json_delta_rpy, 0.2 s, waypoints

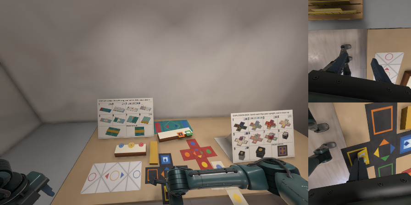R 323 -98 830, 21 -1 -98, 98 -1 21, 0. L 271 382 942, 0 -1 -100, 96 -26 1, 65. Base. Camera 119 -6 1432, 86 -6 -50, -6 -100 0

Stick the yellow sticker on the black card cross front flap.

{"right": {"position": {"x": -1.2, "y": 0.2, "z": -3.8}, "rotation": {"roll": 0.1, "pitch": 8.5, "yaw": 0.0}}, "left": {"position": {"x": 0.2, "y": 0.4, "z": -0.1}}, "base": {"forward": 0.0, "left": -0.1, "turn_left": 0.0}}
